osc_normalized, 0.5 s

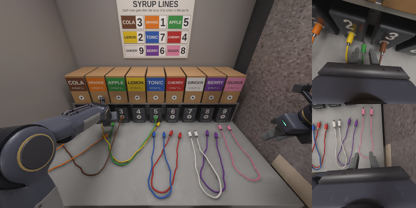R 341 -387 218, 42 0 -91, 0 -100 0, 30. L 620 272 55, 63 12 -76, 19 -98 0, 30. Base. Head 0 31. Camera 61 -1 514, 86 0 -52, 0 -100 0

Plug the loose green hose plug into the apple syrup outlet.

[0.003, -0.001, -0.001, 0.000, 0.000, 0.000, 0.45, 0.090, 0.016, -0.209, -0.006, 0.002, -0.007, 0.45, 0.000, 0.000, 0.000, 0.000, 0.000]
